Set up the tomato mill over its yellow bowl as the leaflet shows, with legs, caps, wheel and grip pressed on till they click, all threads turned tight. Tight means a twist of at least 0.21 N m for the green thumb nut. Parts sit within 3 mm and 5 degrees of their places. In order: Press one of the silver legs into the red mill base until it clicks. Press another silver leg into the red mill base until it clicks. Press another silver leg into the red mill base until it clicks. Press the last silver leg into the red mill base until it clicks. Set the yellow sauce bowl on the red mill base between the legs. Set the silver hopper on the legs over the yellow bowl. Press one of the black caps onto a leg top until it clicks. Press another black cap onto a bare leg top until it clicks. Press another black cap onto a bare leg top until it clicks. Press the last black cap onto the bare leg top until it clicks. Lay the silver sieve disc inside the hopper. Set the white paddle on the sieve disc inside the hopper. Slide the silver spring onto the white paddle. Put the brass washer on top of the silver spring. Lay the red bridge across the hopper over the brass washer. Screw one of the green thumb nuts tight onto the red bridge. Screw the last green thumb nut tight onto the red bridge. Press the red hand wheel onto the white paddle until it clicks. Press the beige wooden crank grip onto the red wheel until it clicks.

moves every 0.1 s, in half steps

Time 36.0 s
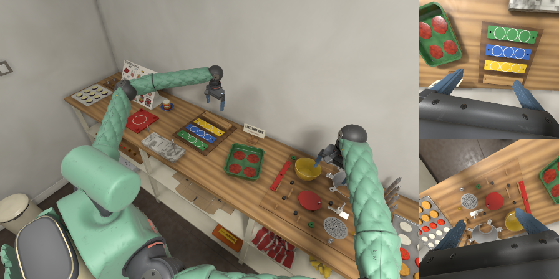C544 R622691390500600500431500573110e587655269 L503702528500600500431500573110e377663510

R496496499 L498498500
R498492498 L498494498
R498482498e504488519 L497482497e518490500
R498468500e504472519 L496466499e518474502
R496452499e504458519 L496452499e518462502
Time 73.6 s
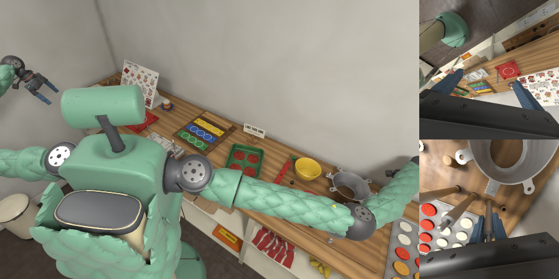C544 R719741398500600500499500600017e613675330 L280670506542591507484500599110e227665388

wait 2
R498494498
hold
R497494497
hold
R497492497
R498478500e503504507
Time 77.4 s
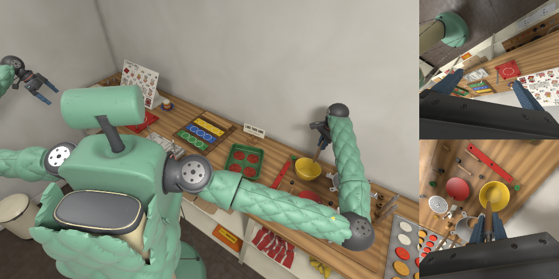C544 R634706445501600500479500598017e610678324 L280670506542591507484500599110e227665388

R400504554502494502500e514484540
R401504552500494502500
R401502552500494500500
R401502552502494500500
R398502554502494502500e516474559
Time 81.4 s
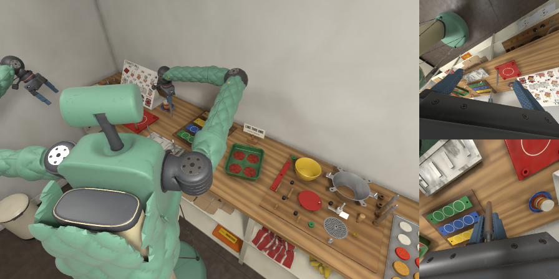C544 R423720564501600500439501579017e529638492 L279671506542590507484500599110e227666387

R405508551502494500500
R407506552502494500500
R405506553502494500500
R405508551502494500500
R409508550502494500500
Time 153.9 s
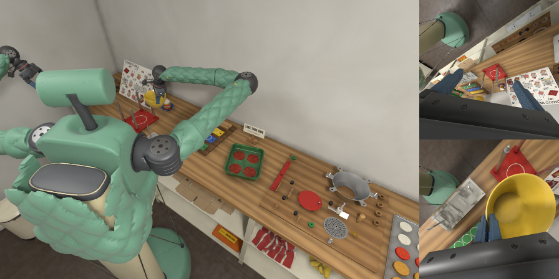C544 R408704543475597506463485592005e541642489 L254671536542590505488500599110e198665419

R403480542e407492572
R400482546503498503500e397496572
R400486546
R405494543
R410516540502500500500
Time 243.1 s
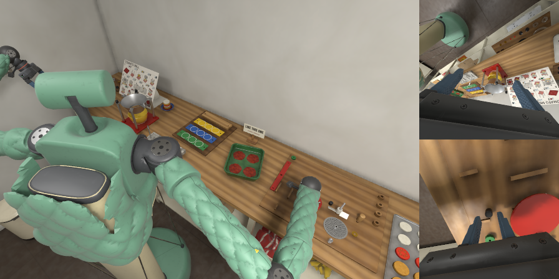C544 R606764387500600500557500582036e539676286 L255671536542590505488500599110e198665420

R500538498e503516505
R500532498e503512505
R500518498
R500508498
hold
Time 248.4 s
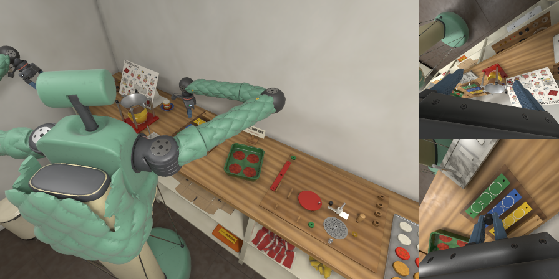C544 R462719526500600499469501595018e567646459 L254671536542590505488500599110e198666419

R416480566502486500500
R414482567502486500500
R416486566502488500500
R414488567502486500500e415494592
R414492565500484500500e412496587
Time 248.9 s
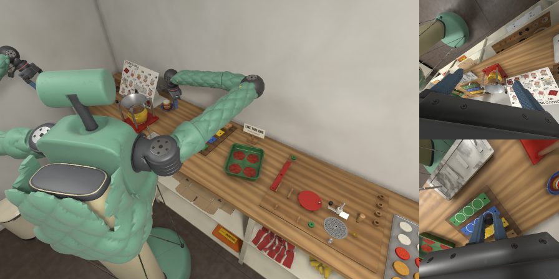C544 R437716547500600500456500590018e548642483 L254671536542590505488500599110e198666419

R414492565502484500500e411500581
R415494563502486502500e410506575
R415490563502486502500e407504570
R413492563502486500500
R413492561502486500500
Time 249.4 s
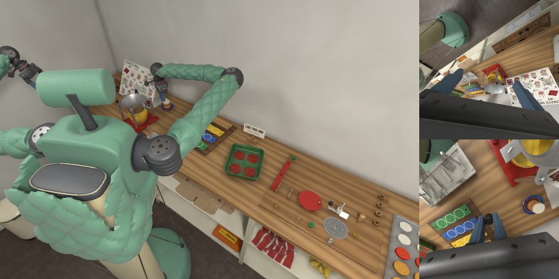C544 R413714565500600500444500583018e525642501 L254671536542590505488500599110e198666419

R413492563502484500500
R413492563502484500500
R416494560500484500500
R425496553500486500500e399512544
R439500544502490500500e415512533
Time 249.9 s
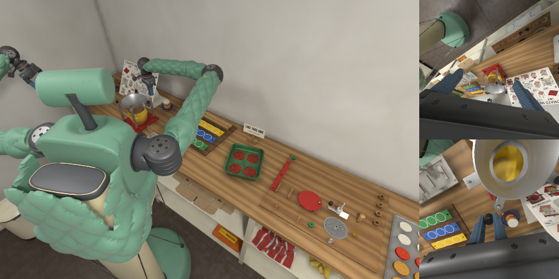C544 R390714582500600499433501574018e500644514 L254671536542590505488500599110e198665419

R462510526e438516523
R486518509
R500510500
R502502498
hold
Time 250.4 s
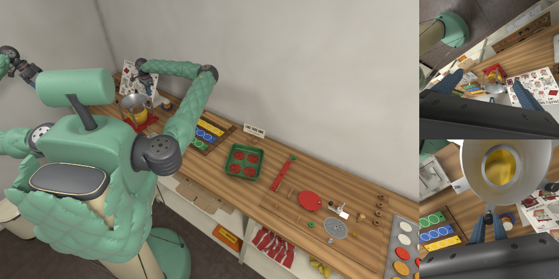C544 R387717584500600500432500574018e494645517 L255671536542591505488500599110e198666419

R501498496
hold
hold
hold
R505494497
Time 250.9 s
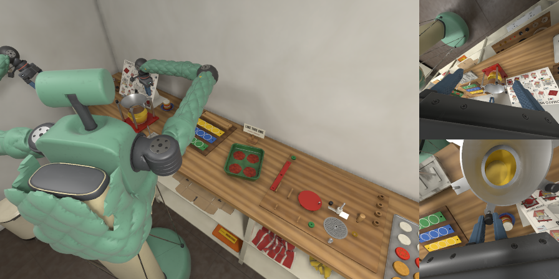C544 R386717584500600500432500574018e494646517 L254671536542590505488500599110e198666419

hold
R503496497
hold
hold
R503500497
R503504497
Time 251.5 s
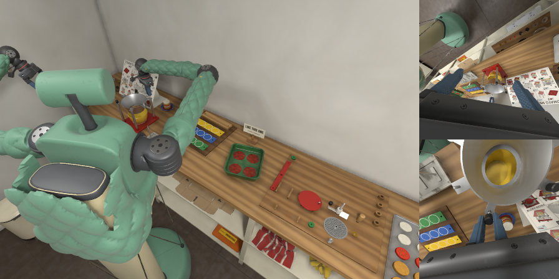C544 R387717584500600500432500574018e494646517 L254671536542590505488500599110e198666419

R503508497
R502508498
R500508498
R500508498
R503508497
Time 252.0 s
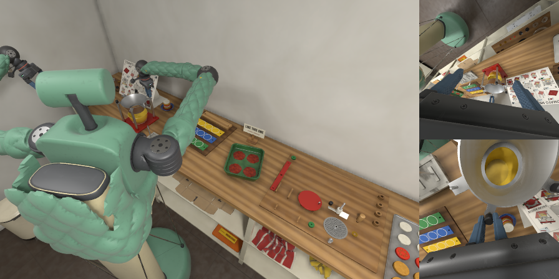C544 R387720584500600500432500574018e494647517 L254671536542590505488500599110e198666419

R503506497
R503504497
R500502498
R500502498
R500504498
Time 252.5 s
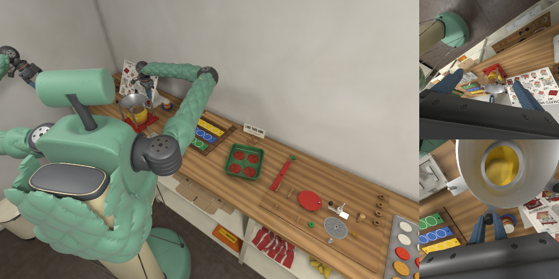C544 R387722584500600500432500574018e494648517 L254671536542590505488500599110e198666419

R503508497
R503496497
hold
hold
hold
hold
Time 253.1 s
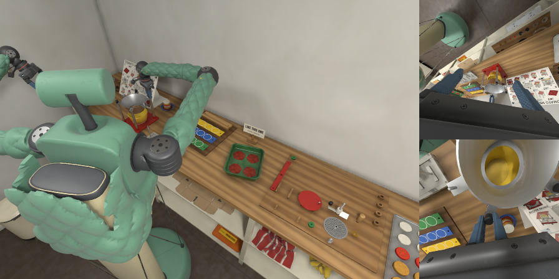C544 R387722584500600500432500574018e494648517 L254671536542590505488500599110e198666419

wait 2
R502500498
R502502498
R503504497
R501504496
hold
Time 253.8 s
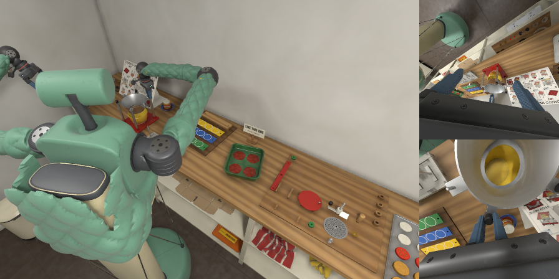C544 R387723584500600500432500574018e494649517 L254671536542590505488500599110e198666419

R503500497
R503502497
R503504497
R501504496
R501504496
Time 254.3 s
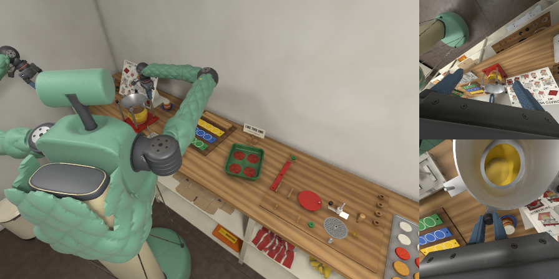C544 R387724584500600500432500574018e494650517 L254671536542590505488500599110e198666419

R503506497
hold
R503504497
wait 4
R503504495
R501504494
R499504494
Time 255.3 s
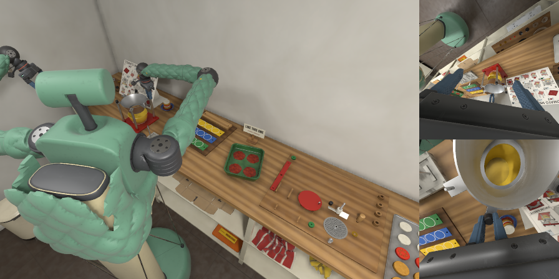C544 R387724584500600500432500574018e494650517 L254671536542590505488500599110e198666419

R499504496
R500504498
hold
hold
R502502498
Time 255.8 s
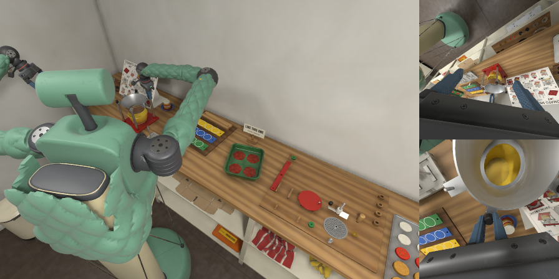C544 R387724584500600500432500574018e493650517 L254671536542590505488500599110e198666419

R504504499
R507504497
R507504495
hold
R506504493
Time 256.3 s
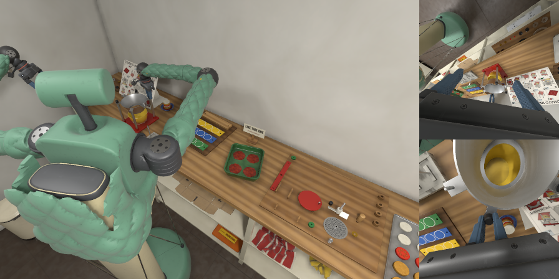C544 R387724584500600500432500574018e494650517 L254671536542590505488500599110e198666419

hold
R504504491
hold
R504502489
R503504488
R501504488
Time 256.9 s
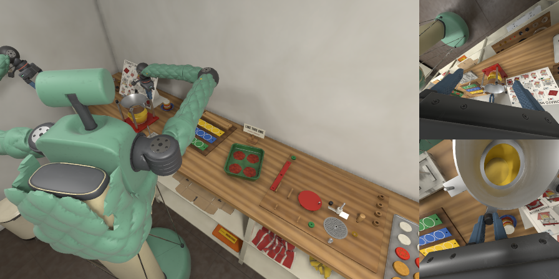C544 R387724584500600501432499574018e495650517 L254671536542590505488500599110e198666419

R498504491
R497504495
R498504498
R500504502
hold
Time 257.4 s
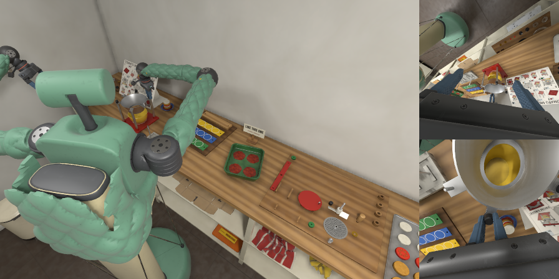C544 R386724584500600500432500574018e493650517 L255671535542590505488500599110e198666419

hold
R502504500
hold
R500504498
R498504500
R498504502
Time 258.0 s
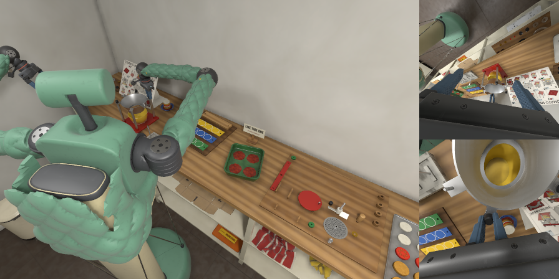C544 R386724585501600500432501574018e493650517 L255671536542590505488500599110e198665419

R497504503
hold
R500504500
R500498498500500500500
hold
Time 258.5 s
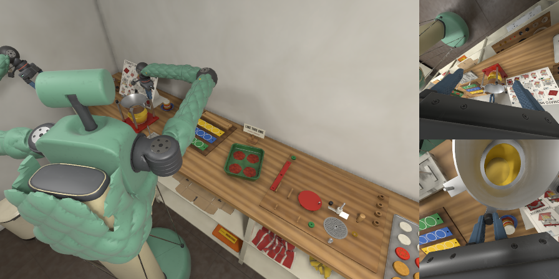C544 R386724585501600499432501574018e492650518 L254671536542590505488500599110e198665419

hold
hold
hold
R500504498
R500512498
R500518498
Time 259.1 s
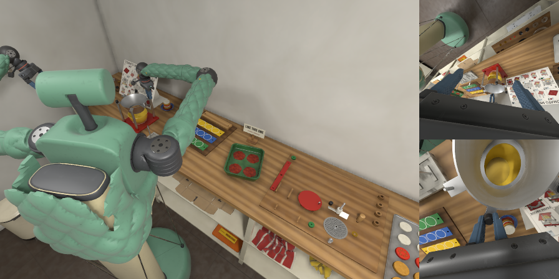C544 R386724584501600499432501574018e492650518 L254671536542590505488500599110e198665419

R500524498
hold
hold
R500510500
R500500500500500502518
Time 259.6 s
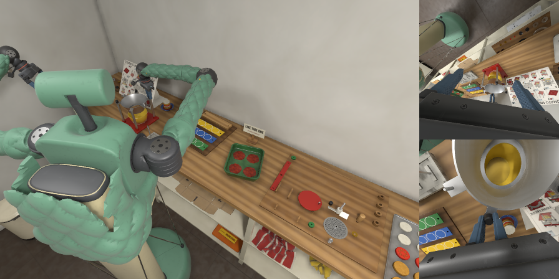C544 R387724584501600499432502574018e492650518 L254671536542590505488500599110e198665420

R500498500
R500498498
hold
hold
hold
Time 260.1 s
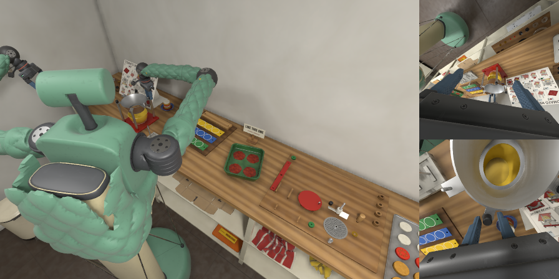C544 R386724585500600499432501574036e493650517 L254671536542590505488500599110e198666419

hold
hold
hold
hold
R501482496
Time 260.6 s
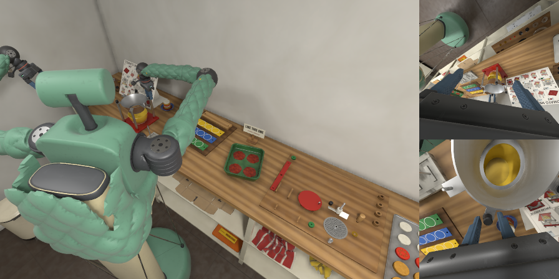C544 R386725585500600499432501574036e493650517 L254671536542590505488500599110e198666419

R503462497
R505436495
R515424489500502500500
R544442468500512500500
R577470447500522500500
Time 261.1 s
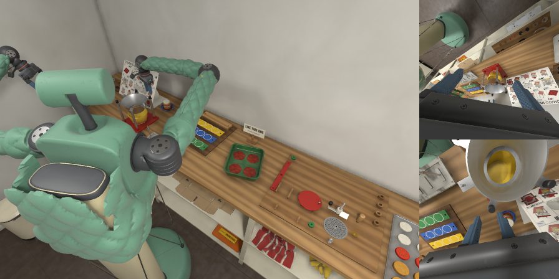C544 R390711582500600499435501576036e498643515 L254671536542590505488500599110e198666419

R598490435500528500500e586488463
R600494434500528500500
R596498433500528500500
R596500433498528500500
R594500434498528500500
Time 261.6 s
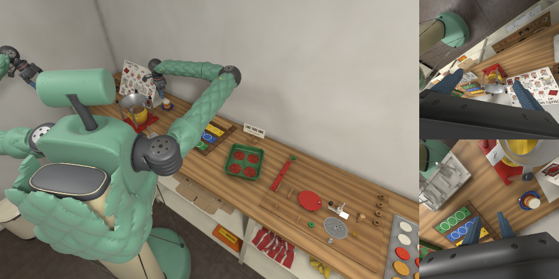C544 R413710567500600500454500589036e524640502 L255671536542590505488500599110e198666419

R596500433498528500500e580496444
R598500433500528500500
R596498433500528500500
R598500433498530500500
R594500434498530500500
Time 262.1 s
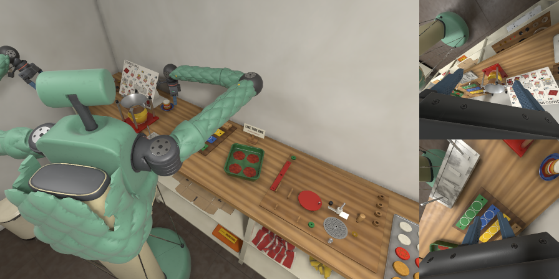C544 R440710548500600500481500598036e548640482 L255671536542590505488500599110e198666419

R594502434500524500500e567502425
R594502436500518500500
R594504436500522500500
R594510434498528498500
R592512436498530498500
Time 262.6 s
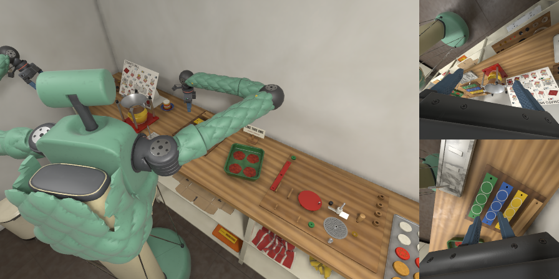C544 R465712531500600500504500600036e567643458 L254671536542590505488500599110e198666419

R594512436500528500500e553514405
R596512435500528500500
R596510433500528500500
R596512433500528500500
R596512435500526500500
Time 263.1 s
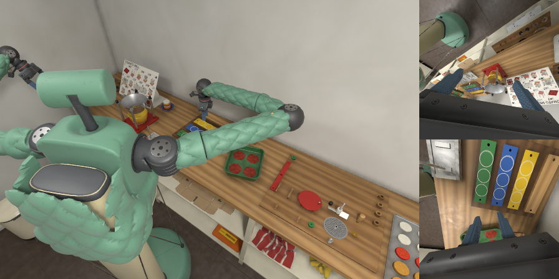C544 R490716514500600500530500596036e582649428 L254671536542590505488500599110e198666419

R596512435498526500500e530522388
R594510436498528500500e524522389
R596510435500528500500e517528385
R596512433500528500500e511530384
R596512433500528498500
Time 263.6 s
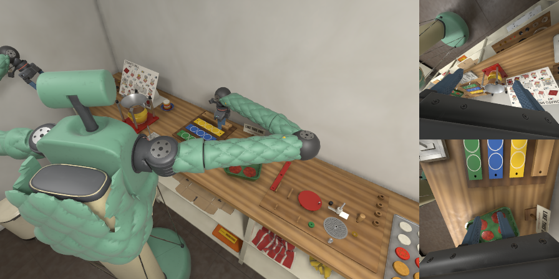C544 R515719497499600500553501585036e588657394 L254671536542590505488500599110e198666419

R596512433500526498500
R596514435500526500500
R596512435500528500500
R594512436498526500500
R596512435498526500500
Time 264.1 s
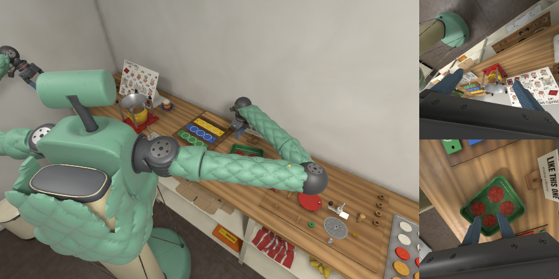C544 R540723480499600500572501569036e585665362 L255671536542590505488500599110e198665420

R596512435500528498500e476528405
R596512433500528498500e473532408
R594512434500526500500
R592514434500526500500
R596512437500528498500e472514432
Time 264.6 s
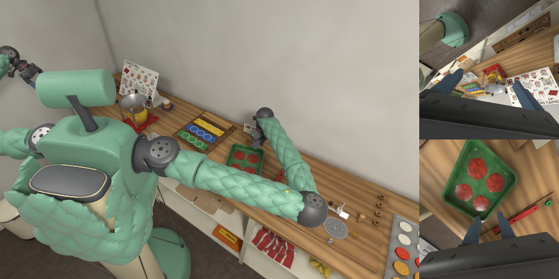C544 R565727463499600500587501549036e577672337 L255671535542590505488500599110e198665420

R594512436498528498500e473516443
R594512436498528500500e474516449
R591510438500526500500e474510449
R589514437500524498500e475508454
R589520437500520498500e477510462
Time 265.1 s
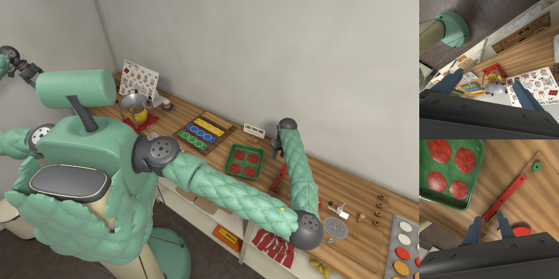C544 R590730446500600500596500526036e570676322 L255671536542590505488500599110e198665420

R589520437500524498500e480510469
R592522436500528500500e483506474
R592524434500530500500e485504476
R594524436500528498500e487508483
R594522436500528498500e490508488
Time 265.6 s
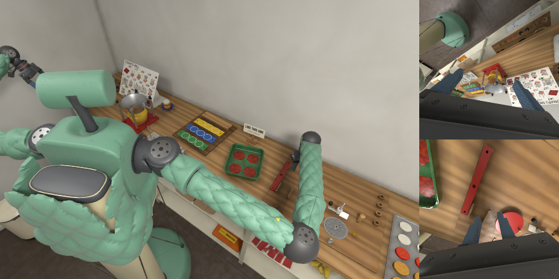C544 R612736431499600500600501505036e564678314 L255671536542591505488500599110e198665420

R592522436500526498500e493506492
R590524435498526498500e497502495
R592524434498528500500e500502500
R594524434500528500500e503504505
R591522438500526498500e506502510
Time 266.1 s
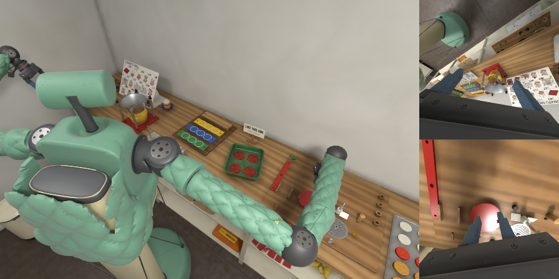C544 R637743414499600500598501480036e564679313 L255671536542591505488500599110e198665420

R584532440500528498500e509504514
R577544445500528498500e509508516
R553556462500516498500e509508516
R529560480e507506514
R512546492e506508511
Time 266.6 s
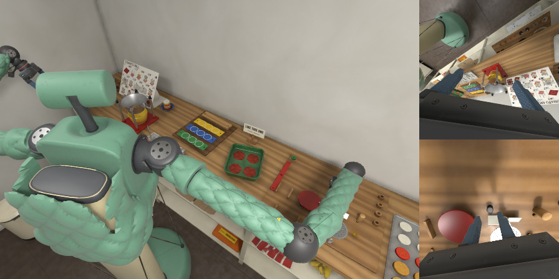C544 R656757401500600500592500461036e566681317 L255670535542591505488500599110e198665420

R502528498
R498510500
R496500499
hold
hold
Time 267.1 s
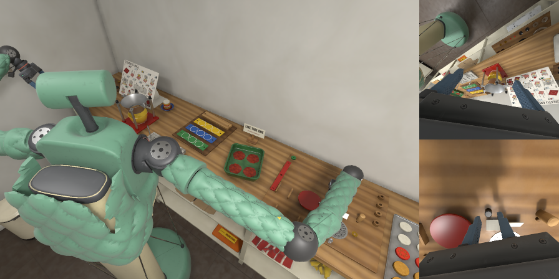C544 R657761401500600500592500461036e566682317 L255670536542591505488500599110e198665420

hold
hold
R496498499
R494498499
R496496499
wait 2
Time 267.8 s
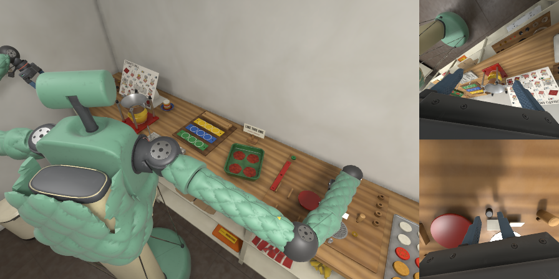C544 R656761401500600500592500461036e566682317 L255670536542591505488500599110e198665420

hold
R498508498
R498522498
R498534498
R498536498e504508509
